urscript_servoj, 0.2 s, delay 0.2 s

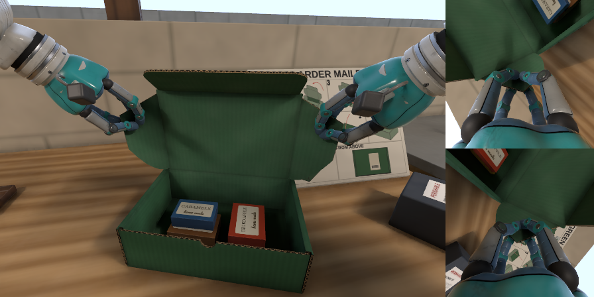R joints 65 56 -67 118 50 -52 83, 501 -108 959, 53 46 -71, 83 -11 55, 0, tips 0 -4 122, 7 0 123, 0 8 122, -11 0 122. L joints 42 63 -41 118 62 -55 57, 507 212 959, 53 -45 -72, -83 -11 -55, 0, tips 0 8 121, 10 0 123, 0 -5 122, -5 0 123. Torso joints 450. Base. Head 7 25. Camera 168 12 1076, 90 12 -42, 13 -99 0
servoj([1.1323, 0.9762, -1.1729, 2.0670, 0.8642, -0.9093, 1.4486]) # right
rq_move(255) # right
set_thumb([0.000, -0.004, 0.122]) # right
set_index([0.007, 0.000, 0.123]) # right
set_middle([0.000, 0.008, 0.122]) # right
set_ring([-0.011, 0.000, 0.122]) # right
servoj([0.7352, 1.1014, -0.7143, 2.0583, 1.0763, -0.9615, 1.0012]) # left
rq_move(255) # left
set_thumb([0.000, 0.008, 0.121]) # left
set_index([0.010, 0.000, 0.123]) # left
set_middle([0.000, -0.005, 0.122]) # left
set_ring([-0.005, 0.000, 0.123]) # left
set_torso([0.450])
set_base([0.000, 0.000, 0.0000])
set_head([0.1277, 0.4370])

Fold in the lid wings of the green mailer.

servoj([1.0666, 0.7418, -1.1582, 2.1728, 0.4246, -1.4122, 2.0280]) # right
set_thumb([0.000, 0.026, 0.094]) # right
set_index([-0.033, 0.000, 0.076]) # right
set_middle([0.000, -0.032, 0.078]) # right
set_ring([0.028, 0.000, 0.084]) # right
servoj([0.6745, 0.8964, -0.7374, 2.2538, 0.4878, -1.3395, 1.6454]) # left
set_thumb([-0.001, -0.011, 0.107]) # left
set_index([-0.030, -0.003, 0.081]) # left
set_middle([-0.001, 0.034, 0.073]) # left
set_ring([0.036, -0.002, 0.070]) # left
set_base([0.000, 0.000, -0.0001])
set_head([0.1276, 0.4391])
